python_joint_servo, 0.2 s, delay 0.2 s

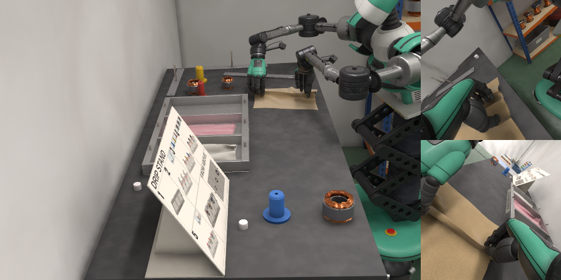R joints 97 58 -79 97 109 -63 -41, 555 -171 31, 1 1 -100, 28 96 1, 0, tips 15 40 124, 21 51 126, 3 49 125, -13 47 122, -28 48 109. L joints 105 24 -90 110 104 -55 -25, 373 -110 32, 1 0 -100, 28 96 0, 35, tips 15 -22 124, 21 -72 125, 4 -72 125, -12 -73 122, -28 -74 109. Torso joints 143. Base. Camera 994 1748 845, -9 -88 -46, -99 14 -7
right.servo_j([1.684, 1.020, -1.387, 1.687, 1.911, -1.107, -0.715])
right.gripper.move(0.000)
right.move_thumb(0.015, 0.040, 0.124)
right.move_index(0.021, 0.051, 0.126)
right.move_middle(0.003, 0.049, 0.125)
right.move_ring(-0.013, 0.047, 0.122)
right.move_little(-0.028, 0.048, 0.109)
left.servo_j([1.833, 0.417, -1.571, 1.921, 1.818, -0.966, -0.434])
left.gripper.move(0.035)
left.move_thumb(0.015, -0.022, 0.124)
left.move_index(0.021, -0.072, 0.125)
left.move_middle(0.004, -0.072, 0.125)
left.move_ring(-0.012, -0.073, 0.122)
left.move_little(-0.028, -0.074, 0.109)
torso.move(0.143)
base.move(0.000, 0.000, 0.000)

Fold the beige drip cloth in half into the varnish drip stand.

right.move_thumb(0.020, 0.075, 0.106)
right.move_index(0.019, 0.031, 0.116)
right.move_middle(0.005, 0.040, 0.120)
right.move_little(-0.028, 0.049, 0.109)
left.servo_j([1.825, 0.426, -1.567, 1.921, 1.823, -0.964, -0.447])
left.gripper.move(0.041)
left.move_thumb(0.014, -0.019, 0.124)
left.move_index(0.021, -0.075, 0.125)
left.move_middle(0.004, -0.075, 0.125)
left.move_ring(-0.012, -0.075, 0.122)
left.move_little(-0.028, -0.077, 0.109)
